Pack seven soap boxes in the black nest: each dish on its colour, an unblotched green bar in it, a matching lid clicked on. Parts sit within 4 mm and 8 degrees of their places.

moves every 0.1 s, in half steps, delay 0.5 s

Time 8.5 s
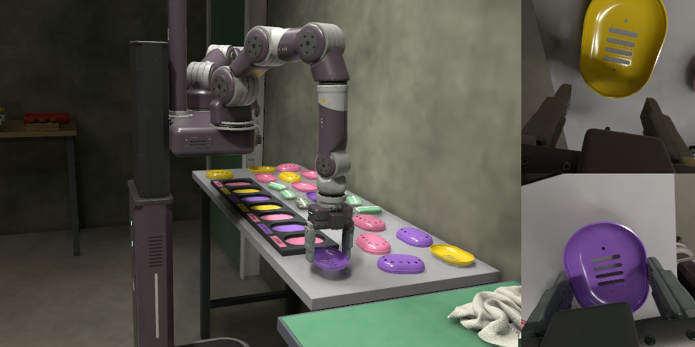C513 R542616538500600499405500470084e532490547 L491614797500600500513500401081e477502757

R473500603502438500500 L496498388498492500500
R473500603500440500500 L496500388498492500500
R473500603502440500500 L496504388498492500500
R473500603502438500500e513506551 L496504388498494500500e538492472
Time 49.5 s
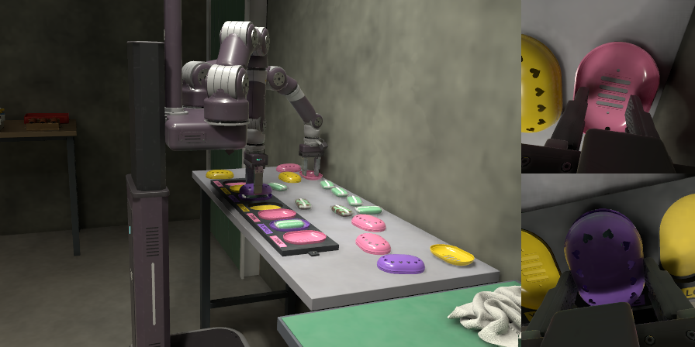C513 R496615683500600500533500406077e494488676 L555622776500600500595500530044e511520746

R500506498 L500494498500500500535
R502504500502498498500 L498506498
R506502502 L500514498
R504502500 L500512498
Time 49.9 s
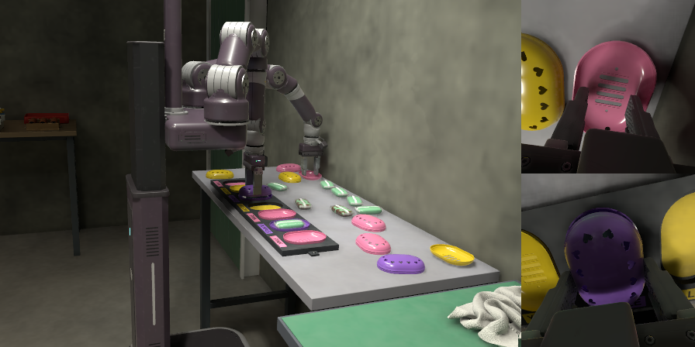C513 R496617683500600500533500406077e494490676 L556621776500600500595500530044e511520746

R500504498 L498508498
L498502498
hold
hold
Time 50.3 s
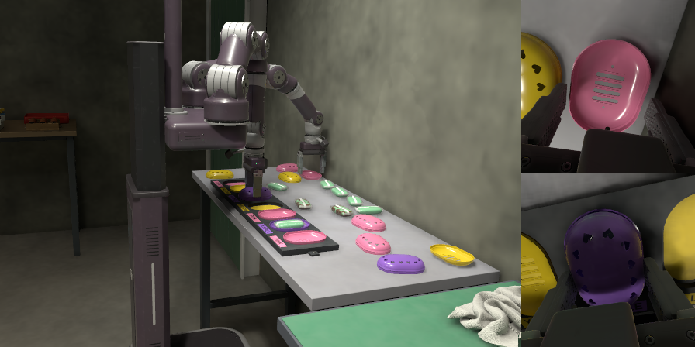C513 R496619683500600500533500406077e494492677 L557620776500600500595500530090e511520746

R498500498500500500510 L498498498500500500491
R498500498500500500509
hold
hold
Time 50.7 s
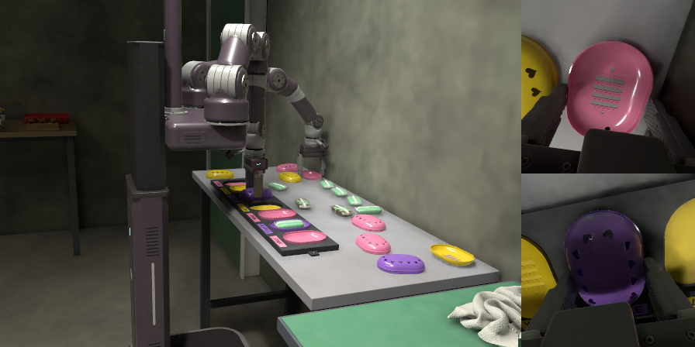C513 R497619683501600500534500406077e494492678 L557622776500600500595500530090e511522746

R500496498 L498494498500500500496
R506476500 L498482498
R510456501500500500460 L500466498
R508464500500500500460 L500452498
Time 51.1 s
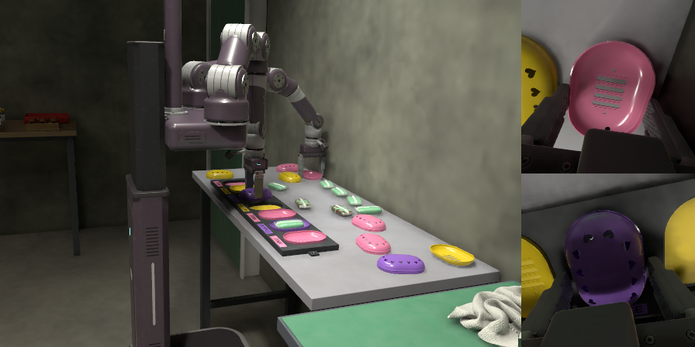C513 R496619683500600500534500406087e494492678 L557622776500600500595500530084e511522746

R502486498500500500487 L498446496
R498508496 L498452498
R498518498 L498464498
R498524498 L500476498
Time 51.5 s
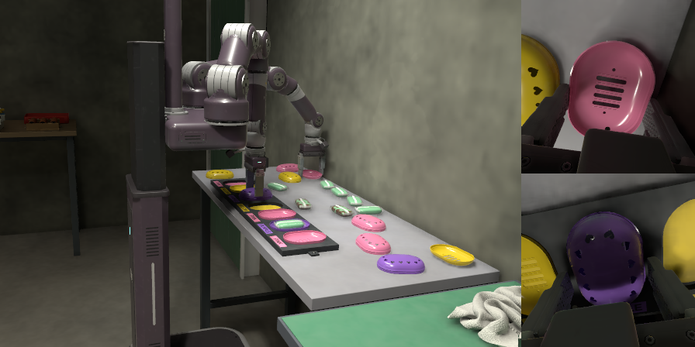C513 R497616684500600500534500406072e494491677 L557620776500600500595500530084e511521746

R500526498 L500486498
R500526498e505526514 L500492500e500502500
R500526498e505526518 Le498500500
Re503524518
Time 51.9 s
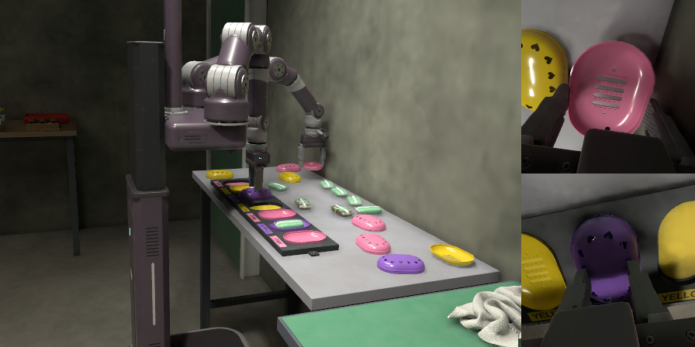C513 R498615683500600500534500406044e495487676 L557611776500600500595500530084e511512746

hold
hold
hold
L504500500
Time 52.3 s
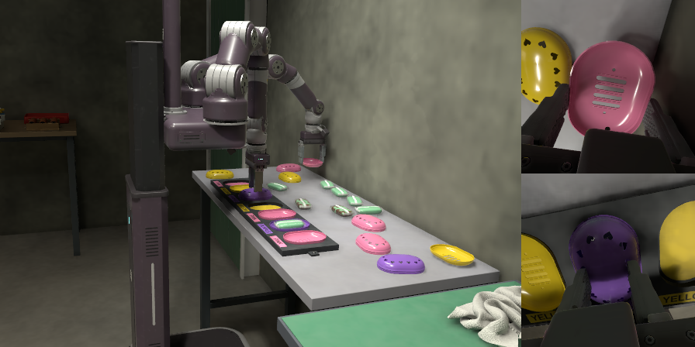C513 R498615684500600501534500406044e495489676 L556608776500600500595500530084e510510746

L504502502
hold
hold
hold
R498498498 L481498489500518500500
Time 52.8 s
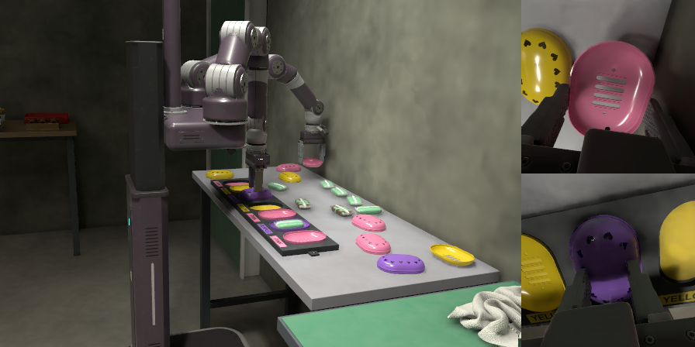C513 R498615684500600501533500406044e495489676 L556608776500600500595500530084e510510746

R502476498500498500500e497476490 L457498476500536500500
R512468495500492500500e503472478 L430496460500546500500
R529476490500482500511 L411494449500548502500
R559486485498472498500 L405494445500548502500
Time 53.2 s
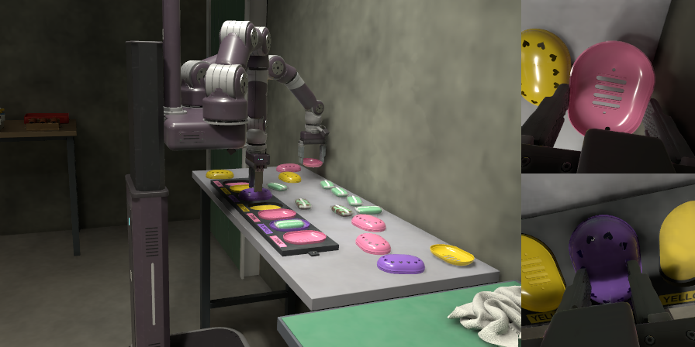C513 R498615684500600500533500406044e495489676 L556608776500600500595500530084e510511746

R585494487500464498521 L407498447498548502500
R603496488500462500500 L409500449498550502500
R609498490500460500500 L409500449498550502500
R613498488500460498500 L407500447500548502500
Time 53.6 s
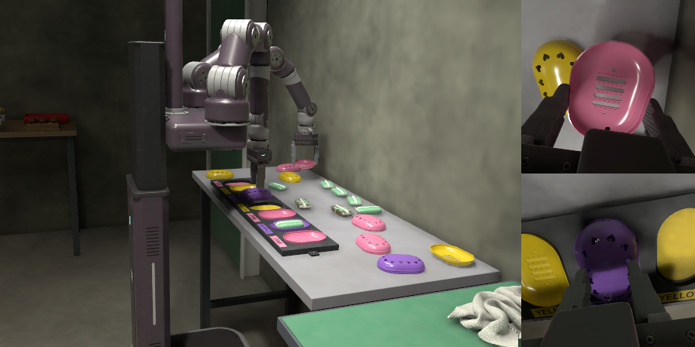C513 R500611684500600501538501407044e495485673 L547609771501600500600499505084e508502745

R611498486500460498500 L405498447500548502500
R611496484500460498500 L405498447500548500500
R611498486500460498500e533510480 L407498449500548500500e480480501
R611498486500460496500 L409500449500548502500
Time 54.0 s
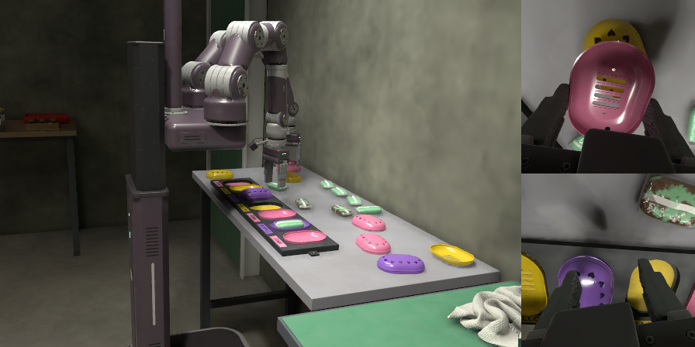C513 R521610681499600500562501422066e511484668 L525609759501600500594499466084e500489742

R611500486500458498500 L409500449498548502500
R611500486500458498500 L407500449498548502500
R611498486500460496500 L409500451500548500500
R611496486500460496500 L426504458500544500500
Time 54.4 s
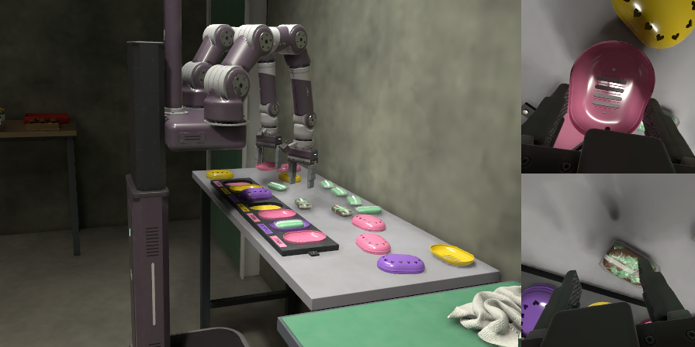C513 R540610679499600501580501440066e522486662 L508609750501600500579499439084e495485740

R607498488498460498500 L446510469500538500500
R589498489498464498500 L471524482500524502500
R565498492500468498500 L488534493
R536498494500480496500 L496524498
